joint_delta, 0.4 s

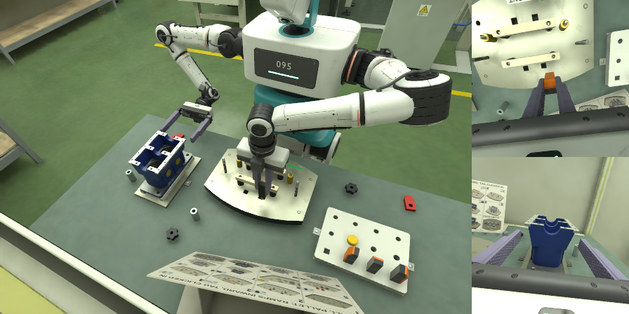R joints 13 91 -93 135 -87 -80 -44, 346 -334 131, 100 9 0, 9 -100 0, 128. L joints 114 22 -111 103 -70 75 79, 420 69 150, 0 0 -100, -9 100 0, 22. Torso joints 347. Base. Camera 818 276 796, -53 -39 -75, -51 85 -8

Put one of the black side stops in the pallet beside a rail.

R500498500499499500499500 L467377510444494471571478 T501 B500500500
